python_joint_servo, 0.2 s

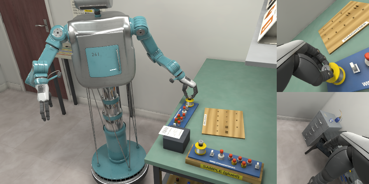R joints 31 35 -15 116 31 -95 26, 491 -283 1081, 0 0 -100, 100 0 0, 96, tips 15 -12 123, 21 106 124, 4 106 125. L joints -30 19 27 124 -3 -80 62, 224 509 901, 0 0 -100, -31 -95 0, 14, tips 20 -33 123, 23 -63 125, 6 -60 124. Torso joints 430. Base. Camera 1627 84 1778, -87 6 -49, 11 99 -7
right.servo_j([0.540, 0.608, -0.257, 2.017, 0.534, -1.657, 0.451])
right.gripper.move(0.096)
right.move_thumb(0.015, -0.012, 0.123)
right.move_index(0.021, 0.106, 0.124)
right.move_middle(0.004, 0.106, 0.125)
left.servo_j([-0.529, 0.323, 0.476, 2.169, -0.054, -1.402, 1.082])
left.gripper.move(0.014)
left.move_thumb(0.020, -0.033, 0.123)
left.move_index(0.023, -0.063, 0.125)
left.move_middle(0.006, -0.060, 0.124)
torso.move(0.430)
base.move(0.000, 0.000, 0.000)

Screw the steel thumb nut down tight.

right.servo_j([0.542, 0.607, -0.258, 2.016, 0.533, -1.658, 0.451])
left.servo_j([-0.535, 0.325, 0.476, 2.163, -0.042, -1.384, 1.074])
left.gripper.move(0.000)
left.move_thumb(0.015, -0.067, 0.107)
left.move_index(0.021, -0.044, 0.118)
left.move_middle(0.005, -0.046, 0.117)
